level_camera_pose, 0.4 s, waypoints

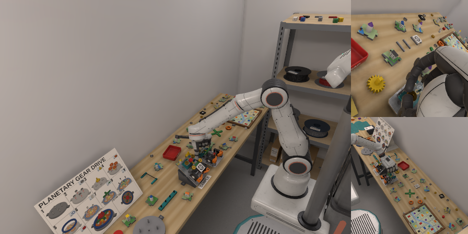R 69 943 1056, 0 100 1, 25 -1 97, 0, tips 28 51 153, 32 78 155, 9 64 89, -14 61 80, -31 60 72. Base. Camera 1004, -4 54 84, 100 8 0
R517736514500600501525499597000t500500500i500500500m500500500r500500500l500500500 B500500500

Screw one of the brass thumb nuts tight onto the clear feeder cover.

R518736514500600501525499597000t504519491i498481490l501500500
